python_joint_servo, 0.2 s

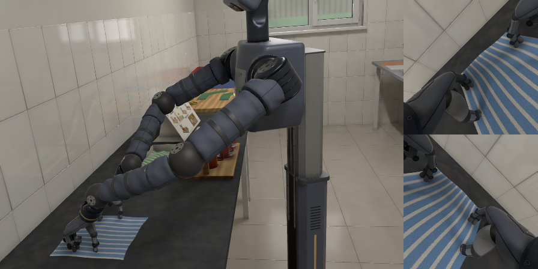R joints 65 16 -106 69 30 -56 95, 615 -80 15, 1 0 -100, 98 -20 1, 58, tips 15 10 124, 24 83 125, 7 83 126, -9 40 66, -21 39 59. L joints 58 14 -81 43 65 -34 5, 682 105 17, -4 2 -100, -89 45 4, 57, tips 15 -10 124, 23 -83 125, 6 -83 125, -10 -40 66, -21 -39 59. Torso joints 805. Base. Camera 438 1222 706, -14 -94 -31, -98 17 -8
right.servo_j([1.136, 0.281, -1.852, 1.201, 0.525, -0.986, 1.662])
right.gripper.move(0.058)
right.move_thumb(0.015, 0.010, 0.124)
right.move_index(0.024, 0.083, 0.125)
right.move_middle(0.007, 0.083, 0.126)
right.move_ring(-0.009, 0.040, 0.066)
right.move_little(-0.021, 0.039, 0.059)
left.servo_j([1.021, 0.252, -1.421, 0.743, 1.137, -0.587, 0.088])
left.gripper.move(0.057)
left.move_thumb(0.015, -0.010, 0.124)
left.move_index(0.023, -0.083, 0.125)
left.move_middle(0.006, -0.083, 0.125)
left.move_ring(-0.010, -0.040, 0.066)
left.move_little(-0.021, -0.039, 0.059)
torso.move(0.805)
base.move(0.000, 0.000, 0.000)

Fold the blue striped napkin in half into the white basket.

right.servo_j([1.131, 0.283, -1.853, 1.219, 0.513, -0.998, 1.676])
right.gripper.move(0.059)
right.move_middle(0.006, 0.084, 0.126)
left.servo_j([1.019, 0.270, -1.438, 0.775, 1.127, -0.587, 0.117])
left.gripper.move(0.058)
left.move_thumb(0.015, -0.011, 0.124)
left.move_middle(0.006, -0.085, 0.126)
